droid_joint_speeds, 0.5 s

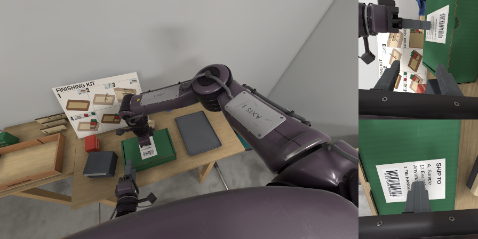R joints 83 -7 -119 62 -62 7 68, 483 60 904, 0 0 -100, 100 8 0, 0. L joints -14 41 -70 114 67 -7 -72, 362 130 952, 96 -8 -26, -26 2 -97, 60. Torso joints 865. Camera 126 -15 1566, 56 -15 -81, -25 -97 0

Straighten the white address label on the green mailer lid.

[-0.03, 0.01, 0.00, 0.02, 0.01, -0.04, 0.01, 1.00, -0.18, 0.72, 0.00, 0.41, 0.13, 0.06, 0.30, 0.46, 0.001]
